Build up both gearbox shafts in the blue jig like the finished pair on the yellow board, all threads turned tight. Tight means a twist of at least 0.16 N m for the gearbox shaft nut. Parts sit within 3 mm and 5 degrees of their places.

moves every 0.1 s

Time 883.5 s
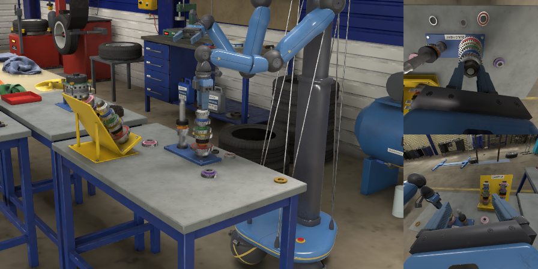C517 R475577893449531420416500554094e558618931 L500640811500600500538500408031e577591830

L498500499500552500500
L498500499500552500500
L498500499500552500500
L498500499500552500500
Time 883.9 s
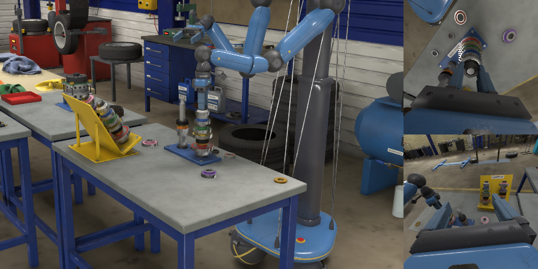C517 R475577893449531420416500554094e558618931 L500640810500600500463500407031e577591830

L498500499500551500500
L498500500500551500500
L498500500500552500500
L498500500500552500500
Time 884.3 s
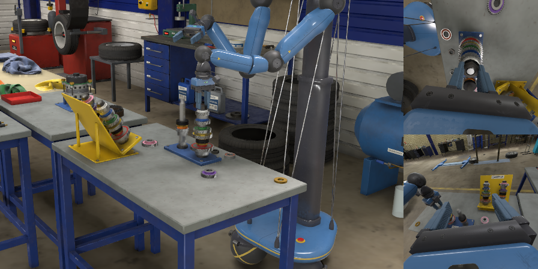C517 R475577893449531420416500554094e558618931 L500640810500600500409500459031e577591830

L498500500500552500500
L498500500500552500500
L499500500500552500500
L499500500500552500500
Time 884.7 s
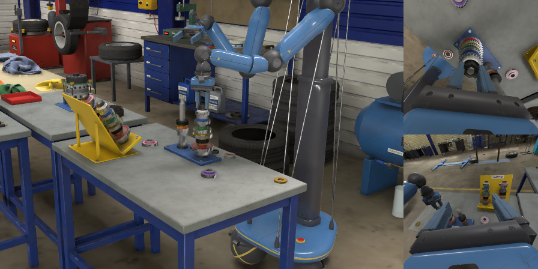C517 R475577893449531420416500554094e558618931 L500640810500600500403500526031e577591830

L499500500500552500500
L499500500500550500500
L499500500500541500500
L500500500500531500500
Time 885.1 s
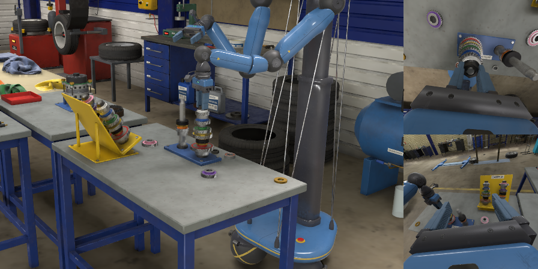C517 R475577893449531420416500554094e558618931 L500640810500600500449500586031e577590830

L500500500500517500500
L500500500500506500500
hold
hold
L500500500500500500511
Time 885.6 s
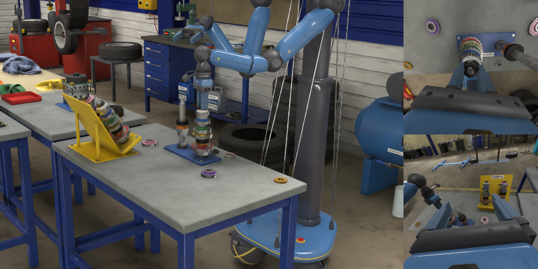C517 R475577893449531420416500554094e558618931 L500640810500600500458500591031e577591830

hold
hold
hold
L500500500500496500500
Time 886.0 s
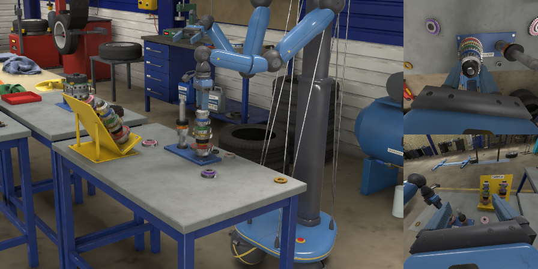C517 R475577893449531420416500554094e558618931 L500640810500600500458500591042e577591830

L500500500500478500500
L500499500500459500500
L500499500500451500500
L500499500500449500500
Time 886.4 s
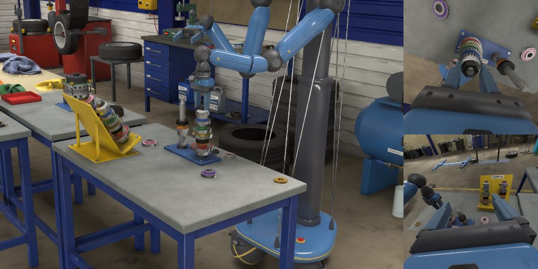C517 R475577893449531420416500554094e558618931 L500640810500600500419500558042e577590830

L500500500500449500500
L501500500500449500500
L501500500500449500500
L500499500500449500500
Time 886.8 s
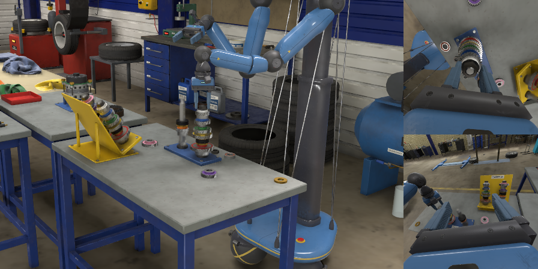C517 R475577893449531420416500554094e558618931 L500640810500600500401500485042e577591830

L500499500500449500500
L500500500500449500500
L500500500500449500500
L500500500500449500500
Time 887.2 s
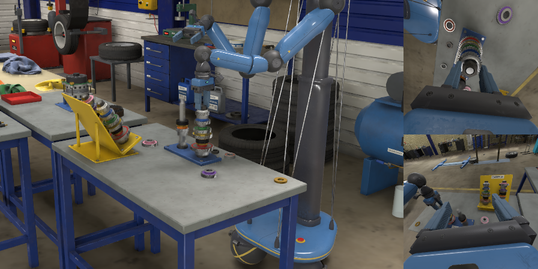C517 R475577893449531420416500554094e558618931 L500640810500600500440500420042e577591830

L500499500500449500500
L501499500500449500500
L501499501500449500500
L500500501501449500500
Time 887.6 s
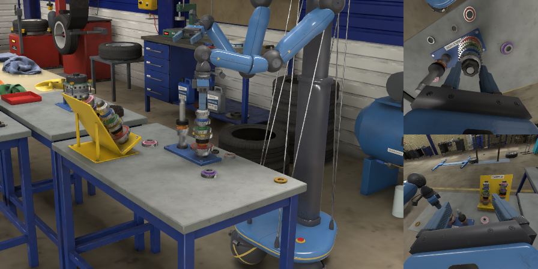C517 R475577893449531420416500554094e558618931 L500640810500600500513500401042e577591830

L500500500501449500500
L500500499500449500500
L500499500500449500500
L500499500500449500500
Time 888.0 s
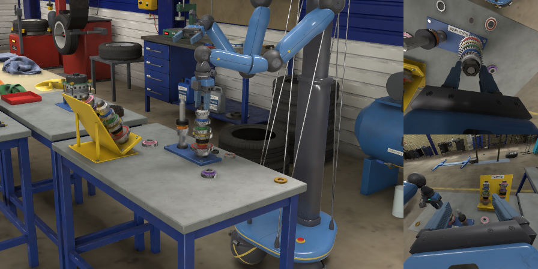C517 R475577893449531420416500554094e558618931 L500640810500600500578500438042e577591830

L501500500500449500500
L501500500500449500500
L500499500500449500500
L500499500500449500500
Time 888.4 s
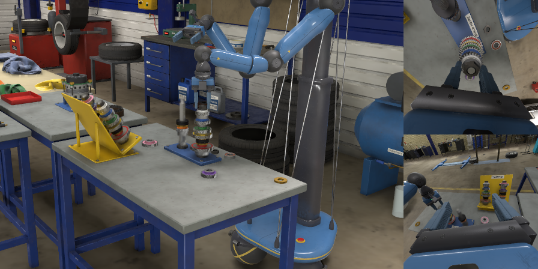C517 R475577893449531420416500554094e558618931 L500640810500600500599500510042e577591830

L500500500500449500500
L500500500500451500500
L500499500500459500500
L500499500500469500500
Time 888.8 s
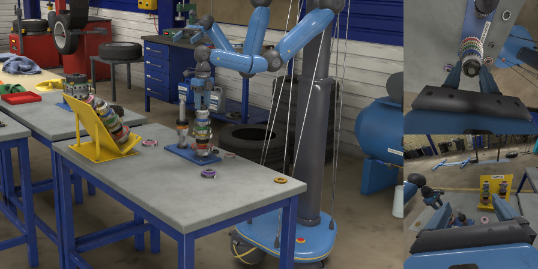C517 R475577893449531420416500554094e558618931 L500640810500600500569500573042e577590830

L500500500500483500500
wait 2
L501499500500500500460
L501499500500500500460
L500500500500500500460
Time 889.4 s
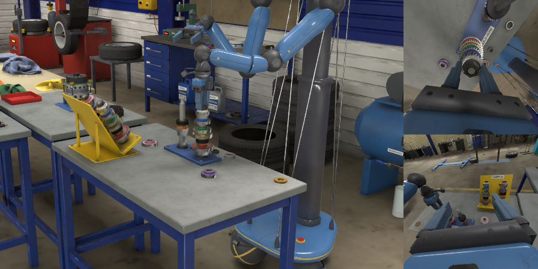C517 R475577893449531420416500554094e558618931 L500640810500600500557500582042e577590830

hold
L500500501500500500463
hold
L499499499500504501500
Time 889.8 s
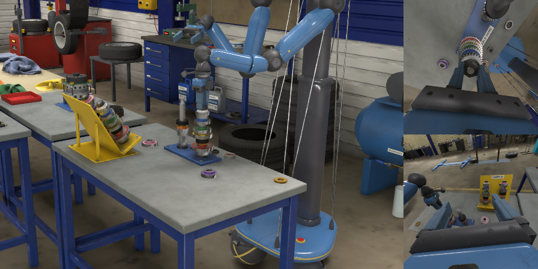C517 R475577893449531420416500554094e558618931 L500640810500600500557499582031e577590830

L499499499500522501500
L499500499499540501500
L499500499500549501500
L499500499500552501500
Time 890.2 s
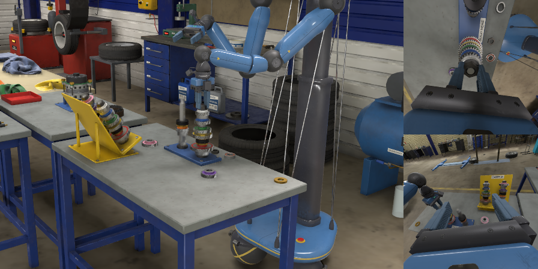C517 R475577893449531420416500554094e558618931 L500640811500600500589499545031e577590830

L499500499500552501500
L499500499500552501500
L499500499500551501500
L499500499500551501500
